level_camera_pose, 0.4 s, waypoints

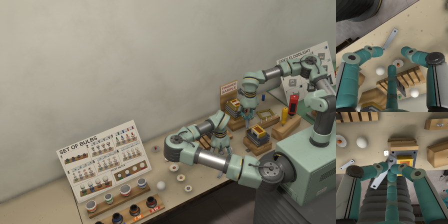R 302 1138 1286, 0 100 1, 99 0 -11, 2, tips 0 -16 145, 5 3 145, -5 3 146. L 126 1194 1078, 0 100 0, -90 0 -45, 38, tips 0 27 147, 23 -14 147, -23 -13 147. Base. Camera 1344, -7 63 77, 99 12 0
R575784571500600501599500489002t500500500i500500500m500500500 L531799520500600500410500455038t500500500i500500500m500500500 B500500500

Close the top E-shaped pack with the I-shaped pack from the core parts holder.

R578784564500600500559500419037t500527483i467481466m535480463
